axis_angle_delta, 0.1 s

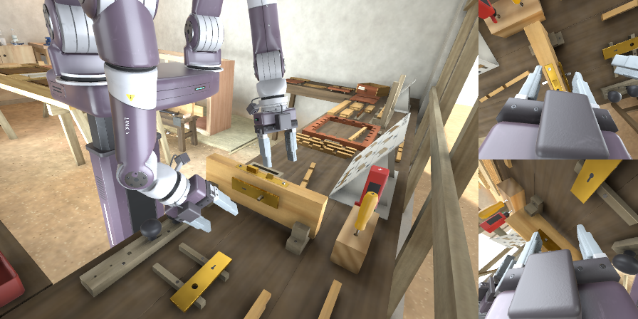R 382 -117 120, 39 60 -70, -61 -40 -69, 72. L 439 52 227, 32 -8 -95, -52 -85 -10, 62. Base. Camera 655 -482 504, -48 75 -45, 82 56 7

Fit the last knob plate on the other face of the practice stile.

right position: -1.6 -1.8 0.0; rotation: -0.54 0.51 -0.67 9.7
left position: 1.9 -5.2 -1.7; rotation: -0.30 -0.41 -0.86 9.8
base: 0.0 0.0 0.0
